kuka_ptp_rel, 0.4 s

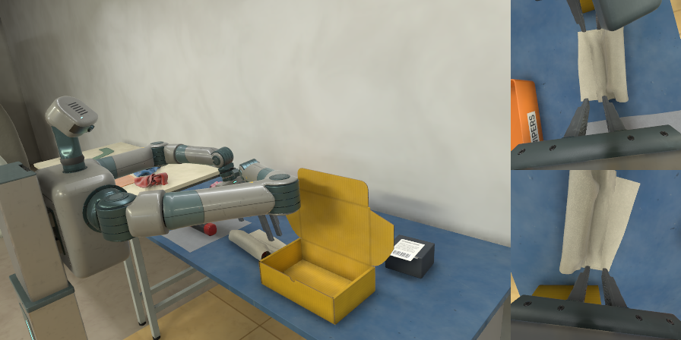R joints 90 39 -95 108 -102 96 -17, 606 -239 73, 11 -23 -97, 99 -5 12, 29. L joints 87 18 -89 95 84 -76 -17, 629 -42 87, 11 -24 -97, -99 5 -12, 31. Torso joints 621. Base. Camera -249 -1208 751, 61 73 -31, 74 -66 -11

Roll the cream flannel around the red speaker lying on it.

R: PTP_REL {A1 0.93, A2 0.17, A3 2.85, A4 1.43, A5 5.57, A6 -0.57, A7 2.51}
R: GRIP(31.8)
L: PTP_REL {A1 3.30, A2 2.50, A3 -0.47, A4 2.89, A5 4.02, A6 -6.08, A7 1.62}
L: GRIP(35.4)
SET_torso({t1 -2.1})
